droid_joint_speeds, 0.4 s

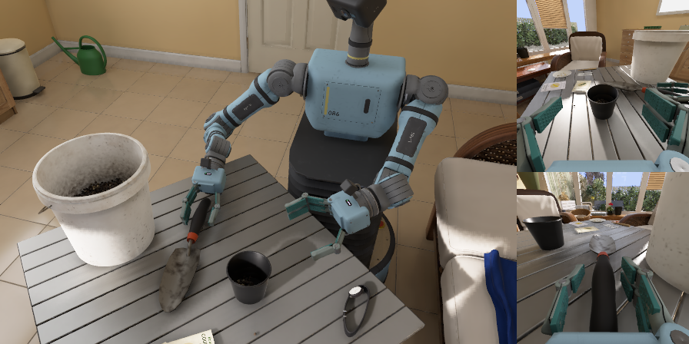R joints 0 48 124 23 -43 -151, 502 -326 36, 96 9 -27, 10 -100 0, 60. L joints 49 -13 86 41 -76 144, 590 -48 150, 56 -79 -25, -82 -57 0, 120. Torso joints 36. Camera 1184 37 806, -74 -22 -63, -27 96 -1

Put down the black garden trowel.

[0.11, 0.30, 0.22, 0.08, -0.22, 0.30, 0.13, 0.00, 0.00, 0.00, 0.00, 0.00, 0.00, 0.00, 0.000]
